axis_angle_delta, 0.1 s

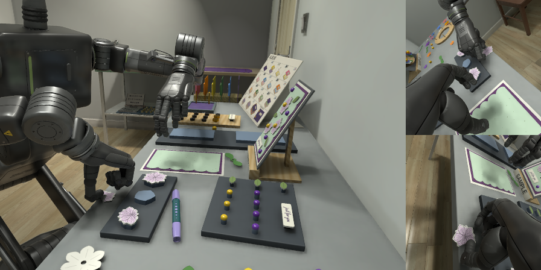R 516 -156 5, 0 0 -100, 7 100 0, 15, tips 19 26 105, 17 68 107, 7 44 67, -10 42 59, -22 41 54. L 511 46 102, 1 -4 -100, -28 96 -4, 66, tips 15 -6 125, 24 -87 125, 6 -87 125, -10 -40 66, -21 -39 59. Base. Camera 955 -509 325, -50 80 -32, 84 53 3

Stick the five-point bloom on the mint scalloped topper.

right position: -0.5 -0.4 0.0; rotation: 0.73 0.37 0.58 0.1; gripper: 2.5; thumb: -0.3 -0.8 0.2; index: -0.1 0.8 0.1; middle: 0.0 0.0 0.6; ring: 0.0 -0.1 0.5; little: 0.0 0.0 0.2
left position: 0.0 0.0 0.0; rotation: 0.75 -0.65 0.09 0.1; gripper: 6.6; thumb: 0.0 0.0 -0.1; index: 0.0 0.0 0.0; middle: 0.0 0.0 0.0; ring: 0.0 0.0 0.0; little: 0.0 0.0 0.0
base: 0.0 0.0 0.0
